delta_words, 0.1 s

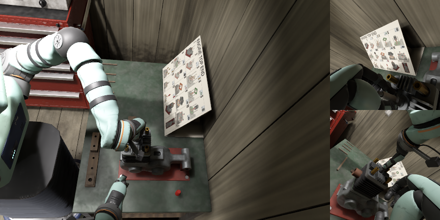R -40 716 145, 7 98 20, 34 -21 91, 14, tips 14 20 91, 14 58 92, 6 36 62. L -1 726 332, -1 100 0, -46 0 -89, 7, tips 12 -27 105, 21 -47 106, 6 -47 105. Base. Camera 1797, 11 85 52, 99 -13 0

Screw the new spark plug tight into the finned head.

R right 0 close 1t500500500i500500500m500500500 L right 1 up 1 cw 7 tipright 1 close 3t501498499i499502500m500503500 B500500500
